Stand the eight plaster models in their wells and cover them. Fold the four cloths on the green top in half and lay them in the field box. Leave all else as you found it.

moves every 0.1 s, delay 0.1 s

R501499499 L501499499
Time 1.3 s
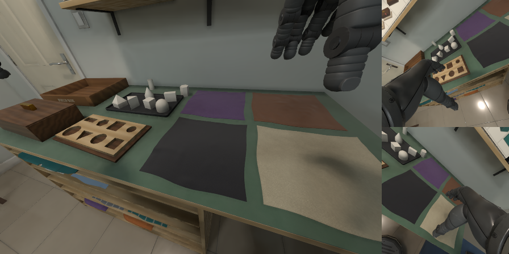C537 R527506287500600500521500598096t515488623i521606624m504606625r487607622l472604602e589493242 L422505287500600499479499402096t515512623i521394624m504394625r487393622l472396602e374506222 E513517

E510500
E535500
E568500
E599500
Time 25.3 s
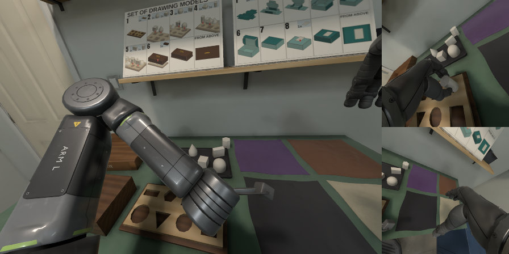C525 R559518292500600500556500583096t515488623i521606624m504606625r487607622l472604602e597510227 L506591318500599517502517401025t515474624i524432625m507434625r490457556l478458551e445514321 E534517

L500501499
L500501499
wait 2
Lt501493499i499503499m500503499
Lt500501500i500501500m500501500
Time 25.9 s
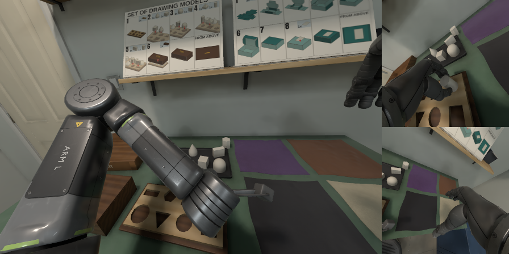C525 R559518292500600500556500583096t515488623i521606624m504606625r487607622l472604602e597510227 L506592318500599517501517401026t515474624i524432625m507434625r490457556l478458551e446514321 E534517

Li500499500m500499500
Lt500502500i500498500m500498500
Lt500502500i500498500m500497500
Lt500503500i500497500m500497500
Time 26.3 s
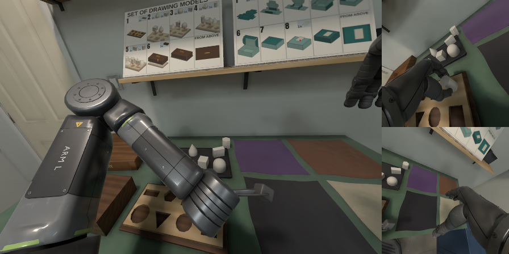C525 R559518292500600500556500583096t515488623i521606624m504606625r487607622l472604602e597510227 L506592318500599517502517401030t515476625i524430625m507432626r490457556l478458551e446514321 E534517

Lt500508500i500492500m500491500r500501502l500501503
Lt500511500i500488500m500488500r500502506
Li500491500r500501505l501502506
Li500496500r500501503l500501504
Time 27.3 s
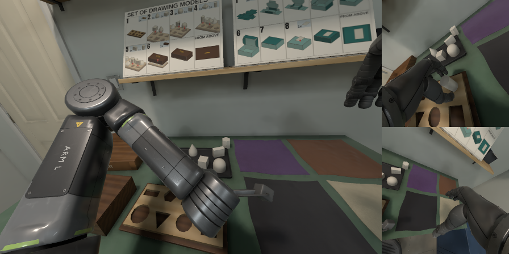C525 R559518292500600500556500583096t515488623i521606624m504606625r487607622l472604602e597510227 L506592318500599517502517401054t515488625i524419625m507419626r490460566l479461559e446514321 E534517

Lr500501501
Lr500501501l500501501
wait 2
L500497499
L500495499e498501501
L499491499e495501500
L499488498
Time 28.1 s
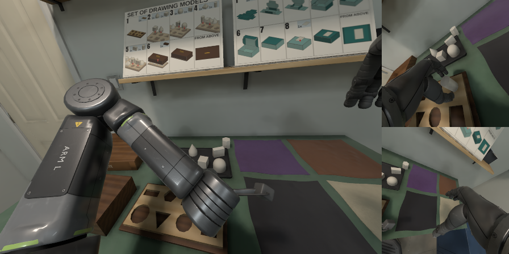C525 R560518292500600500556500583096t515488623i521606624m504606625r487607622l472604602e597510227 L506591318500599517502517401054t515488625i524419625m507419626r490460566l479461560e445514322 E534517

L500485499
L500482499
L500481499
L500480499
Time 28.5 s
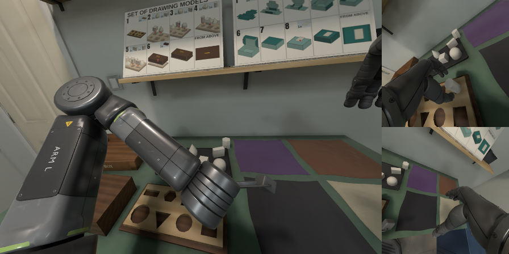C525 R559518292500600500556500583096t515488623i521606624m504606625r487607622l472604602e597510227 L506585318500599517502517401054t515488625i524419625m507419626r490460566l479461560e441511319 E534517

L500484499
hold
hold
hold
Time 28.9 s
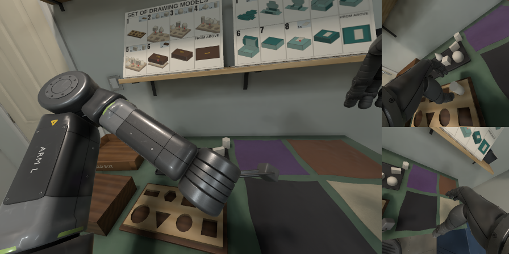C525 R560518292500600500556500583096t515488623i521606624m504606625r487607622l472604602e597510227 L506580318500599517502517401054t515488625i524419625m507419626r490460566l479461560e440509318 E534517

hold
L496491500
L493483502
L490478503e480500495
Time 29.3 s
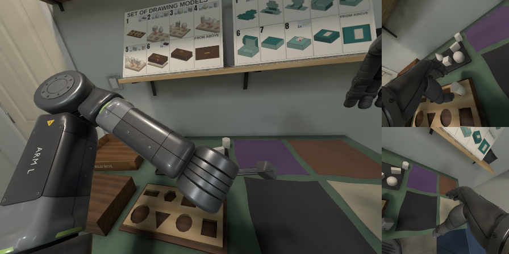C525 R559518292500600500556500583096t515488623i521606624m504606625r487607622l472604602e597510227 L504577319500599516501516401054t515488625i524419625m507419626r490460566l479461560e436509316 E534517

L488475504499499500500e477502495
L485473505e474502493
L483471505500499500500e472502492
L480470506500498500500e472504491
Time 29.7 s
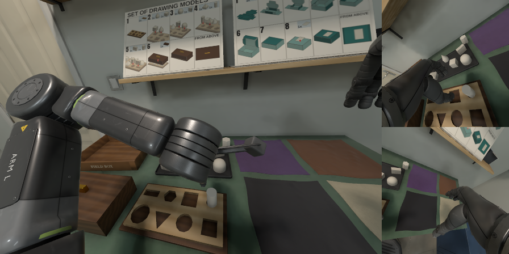C525 R560518292500600500556500583096t515488623i521606624m504606625r487607622l472604602e597510227 L498566321500599516503516401054t515488625i524419625m507419626r490460566l479461560e425510314 E534517

L478470506e471502487
L476472506500498501500e470496480
L474473506501497501500e471494476
L474475506501497500500e472497477
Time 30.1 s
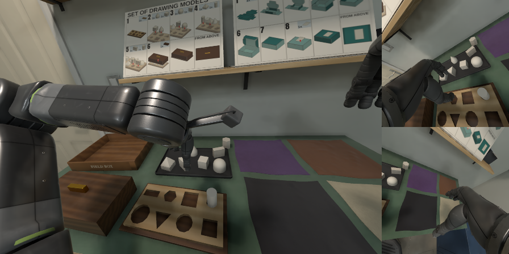C525 R560518292500600500556500583096t515488623i521606624m504606625r487607622l472604602e597510227 L488554324499599515506515401054t515488625i524419625m507419626r490460566l479461560e412509306 E534517

L474477506500496500500e474499478
L475480506500496500500e478500480
L477483505500496501500e481502483
L480486504e485502485
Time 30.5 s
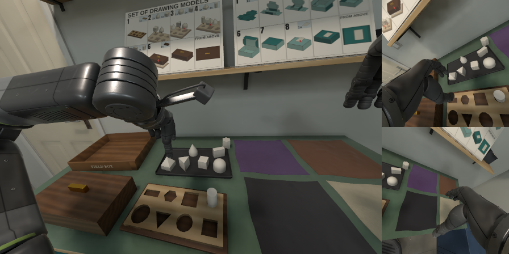C525 R560518292500600500556500583096t515488623i521606624m504606625r487607622l472604602e598510227 L477545327499599515511515402054t515488625i524419625m507419626r490460566l479461560e402510297 E534517

L484489502500498501500e488501486
L491493501501498500500e494499491
hold
hold
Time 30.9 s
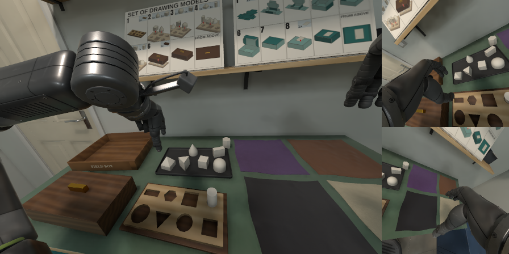C525 R560518292500600500556500583096t515488623i521606624m504606625r487607622l472604602e598510227 L473542329498599515514515402054t515488625i524419625m507419626r490460566l479461560e399510294 E534517

hold
hold
hold
L501498497
hold
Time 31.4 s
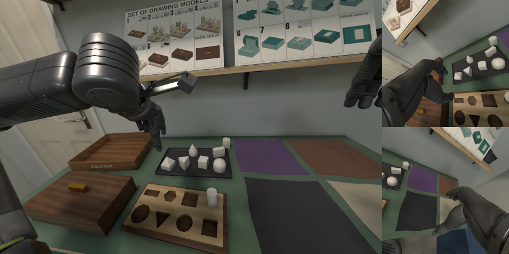C525 R560518292500600500556500583096t515488623i521606624m504606625r487607622l472604602e598510227 L473542328498599515514515402054t515488625i524419625m507419626r490460566l479461560e399510293 E534517

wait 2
L500499499
L499499500
L497499500500499499500
L495499501499498498500
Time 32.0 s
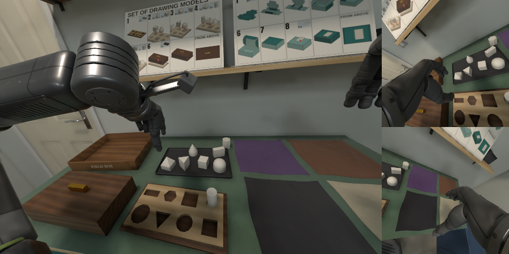C525 R560518292500600500556500583096t515488623i521606624m504606625r487607622l472604602e597510227 L472542328498599515514516402054t515488625i524419625m507419626r490460566l479461560e398510294 E534517

L492499502499497497500e493504496
L489499504499496497500e491505493
L488500504499496496500e489508494
L486501505499495495500e488511495
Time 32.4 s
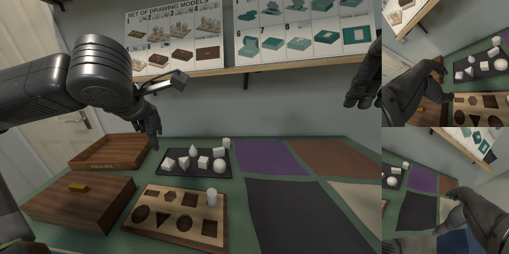C525 R560518292500600500556500583096t515488623i521606624m504606625r487607622l472604602e598510227 L469543330502599514519513403054t515488625i524419625m507419626r490460566l479461560e394513292 E534517

L484501505499494494500e486513494
L483503506498494494500e486515495
L483504506497495493500e486517495
L484506506497495493500e485520496
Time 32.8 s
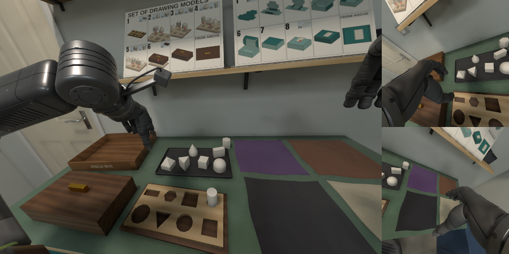C525 R560518292500600500556500583096t515488623i521606624m504606625r487607622l472604602e598510227 L462544333510599511528508404054t515488625i524419625m507419626r490460566l479461560e388520289 E534517

L484508507497495492500e486523497
L486510507496495491500e487524498
L488511507495496491500e488526500
L491513507495497491500e490527502
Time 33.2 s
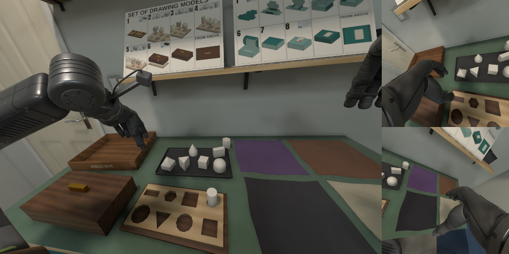C525 R560518292500600500556500583096t515488623i521606624m504606625r487607622l472604602e598510227 L456548336522597507536498407054t515488625i524419625m507419626r490460566l479461560e382531289 E534517

L495515507495498490500e492529504
L499516506495499491500e495529507
L504517506494500491500e498528510
L509516506494502491500e501528513
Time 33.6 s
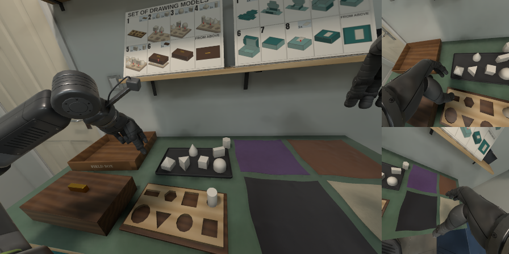C525 R560518292500600500556500583096t515488623i521606624m504606625r487607622l472604602e598510227 L454555339536593499537485408054t515488625i524419625m507419626r490460566l479461560e380543292 E534517

L514515505495503492500e505526516
L520515503495504493500e508525519
L524514502496506494500e511521521
L528511502496507495500e515518523
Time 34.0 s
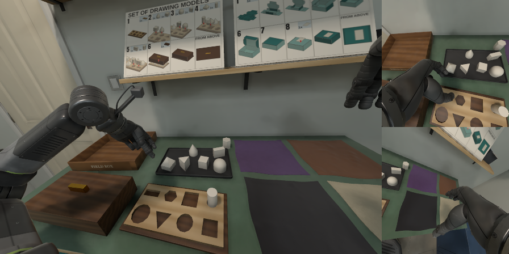C525 R560518292500600500556500583096t515488623i521606624m504606625r487607622l472604602e598510227 L461562341547588490529473408054t515488625i524419625m507419626r490460566l479461560e383554300 E534517

Re499498500 L531508500497508497500e517513524
L534507498498509498500e518507524
L536503496499509499500e520502524
L536502495500509500500e523498523
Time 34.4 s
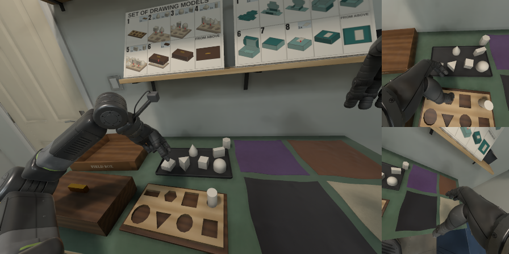C525 R560518292500600500556500583096t515488623i521606624m504606625r487607622l472604602e598510227 L475566341549585480516468407054t515488625i524419625m507419626r490460566l479461560e392558310 E534517

L535500493502509502500e522493521
L534498492503509504500e523488520
L531496491504508505500e523485518
L529496491504507506500e524480516
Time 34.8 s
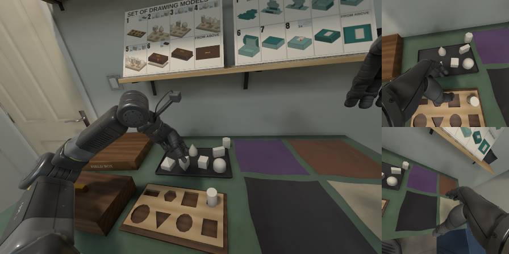C525 R560518292500600500556500583096t515488623i521606624m504606625r487607622l472604602e598510227 L489567339543587476505471404054t515488625i524419625m507419626r490460566l479461560e402553319 E534517

L525496492505506506500e522477512
Re499500502 L522494493507506507500e520474508
L519494494508505508500e520471505
L515494495508503508500e517470502
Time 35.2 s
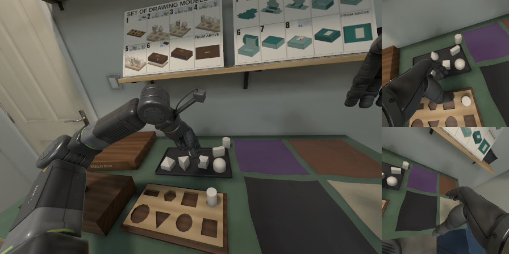C525 R559518292500600500556500583096t515488623i521606624m504606625r487607622l472604602e597510227 L499565336531593480498480402054t515488625i524419625m507419626r490460566l479461560e411542323 E534517

L512493497508502508500e514470499
L509492499508501508500e515470497
L506492500508500508500e514471495
L503492501509500507500e510474493
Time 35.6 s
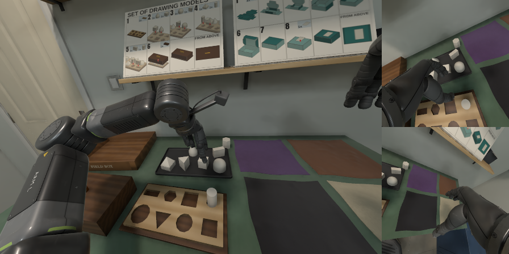C525 R560518292500600500556500583096t515488623i521606624m504606625r487607622l472604602e597510227 L504563336519598490497491400054t515488625i524419625m507419626r490460566l479461560e418529322 E534517

L501492502509499507500e508474491
L499491503508498507500e508475490
L498490503507498506500e507478490
L497491503507498505500e505482491
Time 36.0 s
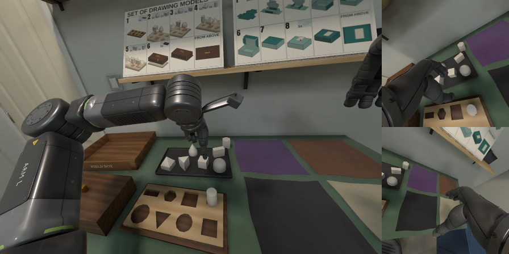C525 R559518292500600500556500583096t515488623i521606624m504606625r487607622l472604602e597510227 L503559338509600503500503400054t515488625i524419625m507419626r490460566l479461560e421518318 E534517

L496491504506498504500e504484491
L496492503505498504500e504484491
L496493502505498503500e503487492
L497494502504498503500e503490493
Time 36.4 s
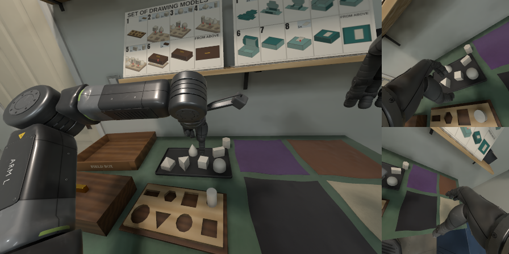C525 R560518292500600500556500583096t515488623i521606624m504606625r487607622l472604602e598510227 L501557341502599511502511401054t515488625i524419625m507419626r490460566l479461560e422512314 E534517

L498495501503498502500e502493495
L499496500e501496497
hold
hold
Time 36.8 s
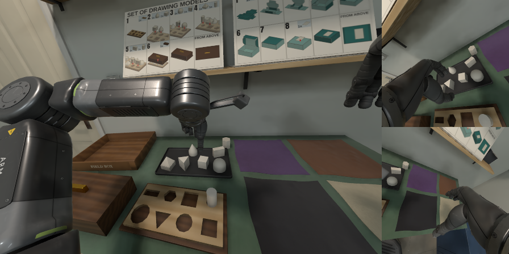C525 R559518292500600500556500583096t515488623i521606624m504606625r487607622l472604602e597510227 L500555342500599515504515401054t515488625i524419625m507419626r490460566l479461560e422510313 E534517

hold
L501500500m500499500
L504502503500499500500t500501500i500499500e506504506
L507505506499498500500e510508511
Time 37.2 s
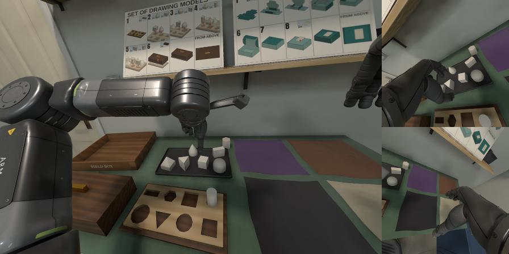C525 R559518292500600500556500583096t515488623i521606624m504606625r487607622l472604602e597510227 L501556343500599515504515401054t515488625i524419625m507418626r490460566l479461560e423511314 E534517

L510508509499497500500e513507511
L512509511499497500500
L513509512499497500500
L514510514498496500500
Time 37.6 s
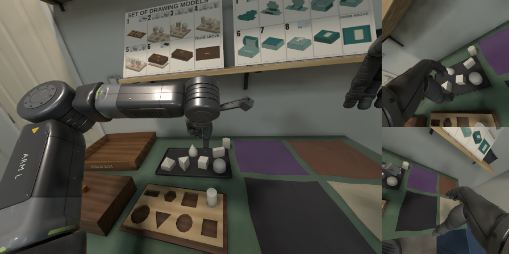C525 R560518292500600500556500583096t515488623i521606624m504606625r487607622l472604602e597510227 L506560348499599512509513401055t515488625i524418625m507418626r490460566l479461560e429513318 E534517

L514511515498496500500
L515512517498496499500
L517512519498496499500
L517512520499496500500e523502505
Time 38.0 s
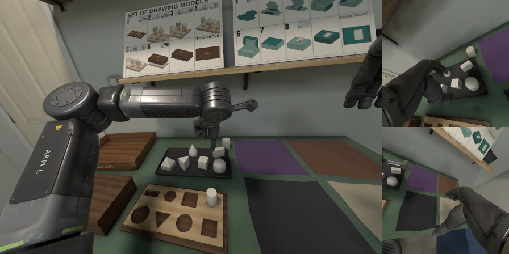C525 R560518292500600500556500583096t515488623i521606624m504606625r487607622l472604602e597510227 L512566355499600508515509402056t515488625i524418625m507418626r490460566l479461560e438515321 E534517

L517512521499496500500
L518511522498495499500
L518511524498495499500
L518511525499496499500
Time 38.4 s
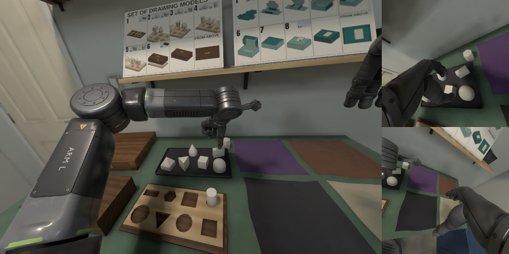C525 R559518292500600500556500583096t515488623i521606624m504606625r487607622l472604602e597510227 L520571366498600505522505403056t515488625i524418625m507418626r490460566l479461560e448518324 E534517

L518510527499496499500
L518508528499496499500e531510504
L519507529499496499500e533510502
L518506531499496500500
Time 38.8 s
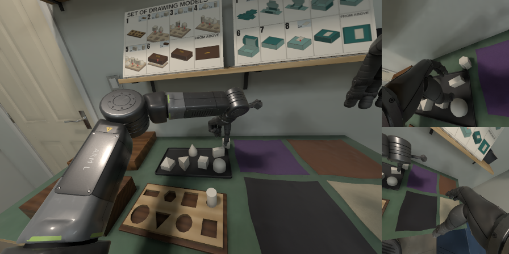C525 R559518292500600500556500583096t515488623i521606624m504606625r487607622l472604602e597510227 L528575378499600503528503404056t515488625i524418625m507418626r490460566l479461560e461522325 E534517

L517506530499496500500
L516506529499497499500
L514507527499497499500
L511508523
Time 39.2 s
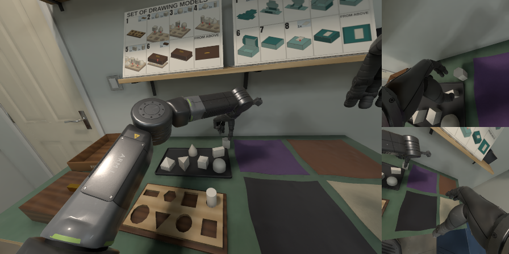C525 R559518292500600500556500583096t515488623i521606624m504606625r487607622l472604602e597510227 L534579391499600500533500406056t515488625i524418625m507418626r490460566l479461560e475530325 E534517

L509510519
L506512516
L504516513
L503520510
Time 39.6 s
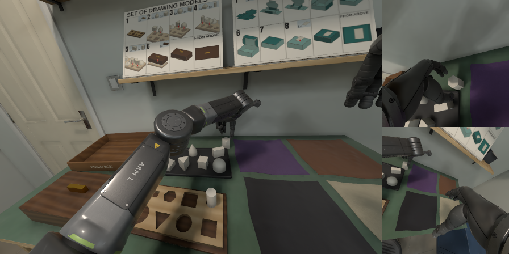C525 R559518292500600500556500583096t515488623i521606624m504606625r487607622l472604602e597510227 L538585399499600500533500406056t515488625i524418625m507418626r490460566l479461560e485538324 E534517

L502520505
L500518501500499499500
L499516499
L499513499
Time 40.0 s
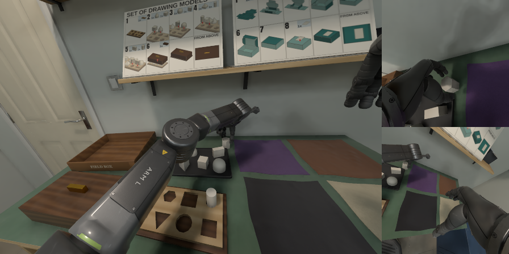C525 R559518292500600500556500583096t515488623i521606624m504606625r487607622l472604602e597510227 L538593401500600500534500406056t515488625i524418625m507418626r490460566l479461560e486544324 E534517

L499507499
hold
hold
L499498498
hold
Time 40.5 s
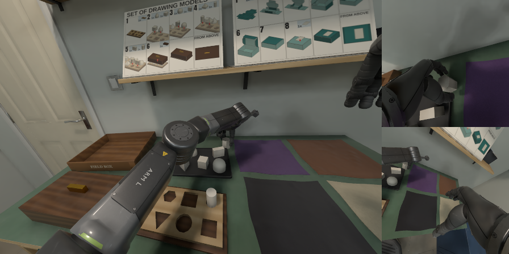C525 R559518292500600500556500583096t515488623i521606624m504606625r487607622l472604602e597510227 L538595401500600500534500406056t515488625i524418625m507418626r490460566l479461560e486545325 E534517

hold
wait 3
L498498499
hold
hold
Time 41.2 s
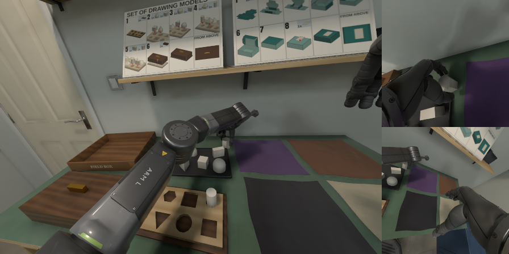C525 R559518292500600500556500583096t515488623i521606624m504606625r487607622l472604602e597510227 L538595401500600500534500406056t515488625i524418625m507418626r490460566l479461560e486544325 E534517

hold
L498499498t500495500i500505500m500505500
L496499498
Li500505500m500506500
Lt500496500i500505500m500506500
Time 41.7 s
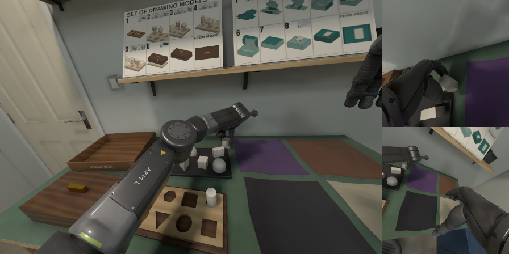C525 R559518292500600500556500583096t515488623i521606624m504606625r487607622l472604602e597510227 L537595401500600500534500406048t515485625i524422625m507422626r490460566l479461560e484544326 E534517

Lt500496500i500505500m500506500
Lt500496500i500505500m500506500
Lt500495500i500505500m500506500
Lt500500499i500505500m500501500
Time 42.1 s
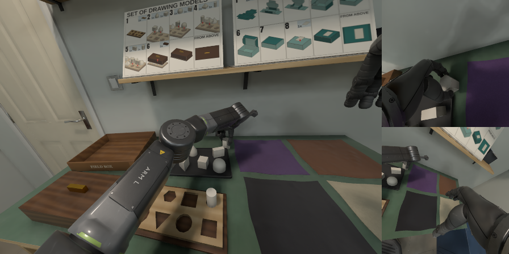C525 R559518292500600500556500583096t515488623i521606624m504606625r487607622l472604602e597510227 L537595401500600500534500406038t515481625i524428625m507428626r490460566l479461560e484544326 E534517

Lt500499499i500501500m500502499
Lt501491498i500502499m499504498r500500499l500499499
Lt501484498i499504499m499507498r500500497l501500498
Lt502480496i499507498m499509497l501500497
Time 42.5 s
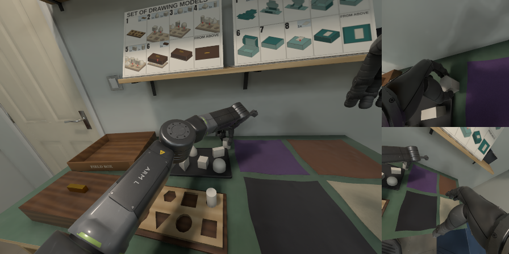C525 R559518292500600500556500583096t515488623i521606624m504606625r487607622l472604602e597510227 L537595401500600500534500406036t515481624i524429625m506430625r490460565l478461559e484544326 E534517

R501499498 L499497499i499508498r500500497l501499497e504498498
R505501495e504498491 L499490499t501482496i499509498m500510497r500500497l501500497
R511503491e508496482 L499482498r500500497l500500498
R515503488e510497478 L499476496r500500497l500500498
